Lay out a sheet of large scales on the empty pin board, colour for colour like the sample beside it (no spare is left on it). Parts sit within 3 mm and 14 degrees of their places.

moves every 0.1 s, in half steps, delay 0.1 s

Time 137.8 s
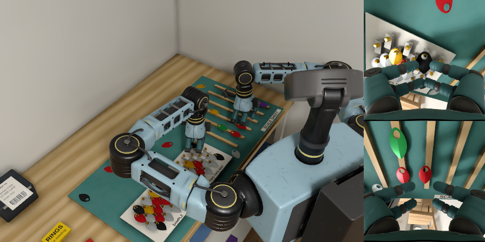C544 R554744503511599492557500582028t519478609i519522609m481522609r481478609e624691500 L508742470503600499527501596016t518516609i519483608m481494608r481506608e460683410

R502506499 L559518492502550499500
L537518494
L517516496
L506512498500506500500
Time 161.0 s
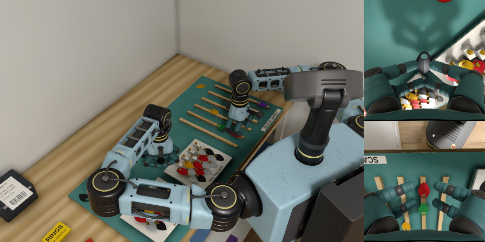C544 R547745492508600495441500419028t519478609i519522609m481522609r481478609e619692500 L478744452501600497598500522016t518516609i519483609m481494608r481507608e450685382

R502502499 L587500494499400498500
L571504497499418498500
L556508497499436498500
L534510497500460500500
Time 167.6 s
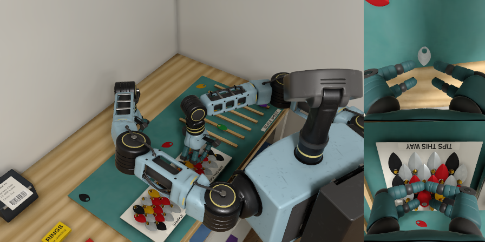C544 R508745460508600495441500419000t519494609i519507609m481516609r481484609e577690484 L447748490498600502431500428028t518522609i519478609m481478609r481522609e462685414

hold
R503502500 L504514499500502500500t500499499i500502499m500502499r500498499
R501508502 L504528499500504500500t500497499i500505498m500505498r500495498
R501514502 L504536499t500499499i500502499m500502499r500498499
R501516502 L504532499t500498499i500504498m500504498r500496498
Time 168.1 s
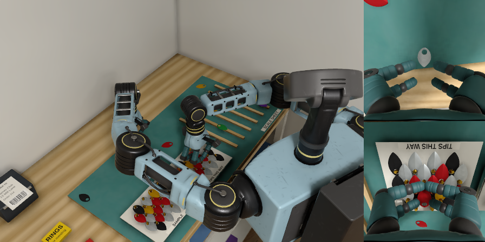C544 R508745460508600495441500419000t519494609i519507609m481516609r481484609e577691484 L447750490498600502430500428025t518521608i519480609m481480609r481520609e462686414

R503516500 L504526499t500500501i500499501m500499501r500502501
R504514499 L503518497
hold
Lr500501501
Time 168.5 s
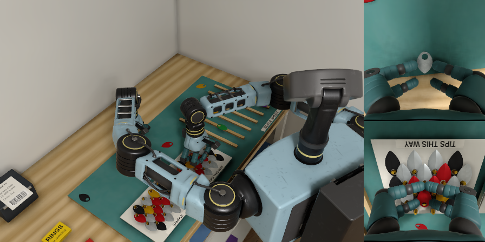C544 R508748460508600495441500419000t519494609i519507609m481516609r481484609e577692483 L447755490498600502430500429023t518520609i519481608m481481608r481519608e463688414

L502502499
Li500499500
Lm500499500
Lt500501501i500499501
Rt500500499 Lt500496501i500504501m500505500r500495500
Rt500496500i500503500m500499499r500501499 Lm500505500
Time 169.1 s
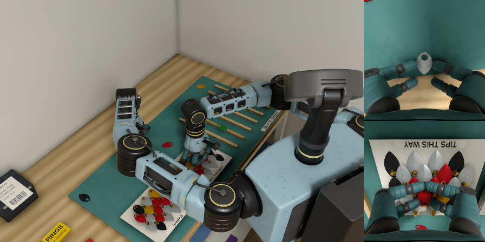C544 R508749460508600495441500419000t519494609i519507609m481516609r481484609e577692483 L447755490498600502430500429023t518519609i519480608m481480609r481520609e463688414

Rt500489501i500510501m500503500r500497500 Lt500495500i500505500r500495500
R503496500t500485500i500515500m500505500r500495500 Lt500495500i500505500m500505500r500495500
R503492500t500488500i500512500m500506500r500494500 Lt500495500i500505500m500505500r500495500
R504478505m500504500r500496500 Lt501500500i500501500m500505500r500495500
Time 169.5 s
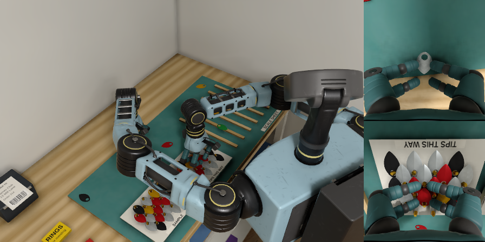C544 R508749460508600495441500419013t519485609i519514609m481518609r481482609e577692483 L447755490498600502430500429016t518516609i519484609m481485609r481515609e463688414

R506466516 Lt500500499i500500499m500505500r500495500
R517460548 Lm500505500r500495500
R530466582500498500500i500501500 Lm500505500r500495500
R541478610 Lm500505500r500495500
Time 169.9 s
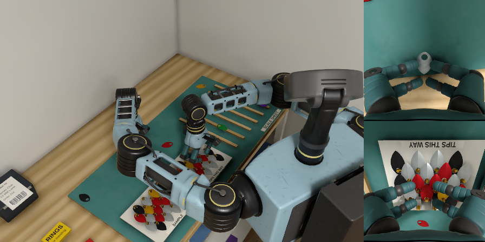C544 R508745462508600495441500419027t519478609i519521609m481522609r481478609e578691484 L447755490498600502430500429016t519516609i519483609m481491609r481509609e463688415

R548488624 Lt500499500i500502500m500501499r500499499
R548494630500498500500 L504498499t500498499i500504498m500502497r500498497
R549498632e547494528 L504496499t500497499
R550498633e542494522 L502490499i500505498m500503498r500497497
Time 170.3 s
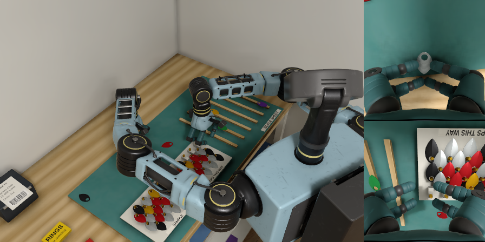C544 R515742483508600494442500419028t519478609i519522609m481522609r481478609e588690491 L447755490498600502430500429016t518516609i519484609m481493608r481507608e463688414

R550498633e534494516 L503482497501502502500
R551498630e526498512 L507464496501506502500
R548500624502498499500e516498507 L515448495500516500500
R545502614e510498505 L532436488500544500500
